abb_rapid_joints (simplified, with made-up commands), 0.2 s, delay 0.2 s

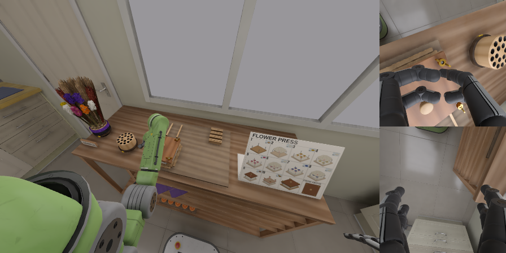R joints 66 -26 95 47 115 154 36, 236 -552 153, 0 0 -100, 98 22 0, 126, tips 18 -74 147, 18 74 147, -18 74 147, -18 -74 147. L joints 10 -16 75 54 26 -138 -79, 482 373 129, -2 42 -91, 38 84 38, 0, tips 0 0 147, 18 -11 108, -18 -11 108, -18 11 109. Torso joints 761. Base. Camera 112 20 752, 69 18 -70, 25 -97 0
T_ROB_R: MoveAbsJ [66.5,-26.3,94.7,46.8,114.9,154.0,35.7], v10, fine, tool0;
T_ROB_R: g_MoveTo 126.1;
T_ROB_R: Set_thumb [18.4,-73.9,146.7];
T_ROB_R: Set_index [18.4,73.7,146.7];
T_ROB_R: Set_middle [-18.4,73.7,146.7];
T_ROB_R: Set_ring [-18.4,-73.7,146.7];
T_ROB_L: MoveAbsJ [9.8,-15.9,75.0,53.9,26.5,-138.1,-78.7], v10, fine, tool0;
T_ROB_L: g_MoveTo 0.0;
T_ROB_L: Set_thumb [0.1,0.0,146.8];
T_ROB_L: Set_index [18.4,-11.3,108.4];
T_ROB_L: Set_middle [-18.4,-11.1,108.2];
T_ROB_L: Set_ring [-18.4,11.1,108.8];
Set_torso [761.3];
Set_base [0.0,0.0,0.0];

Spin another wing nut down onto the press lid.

T_ROB_R: MoveAbsJ [66.4,-26.3,94.7,46.8,114.9,154.0,35.7], v10, fine, tool0;
T_ROB_R: Set_index [18.4,73.6,146.7];
T_ROB_R: Set_middle [-18.4,73.6,146.7];
T_ROB_R: Set_ring [-18.4,-73.6,146.7];
T_ROB_L: MoveAbsJ [11.4,-16.2,74.2,55.2,25.8,-136.7,-81.1], v60, fine, tool0;
T_ROB_L: Set_thumb [0.9,0.0,146.9];
T_ROB_L: Set_index [18.4,-11.1,108.2];
T_ROB_L: Set_middle [-18.4,-11.4,108.8];
T_ROB_L: Set_ring [-18.4,11.2,108.7];
Set_base [0.1,-0.1,0.0];
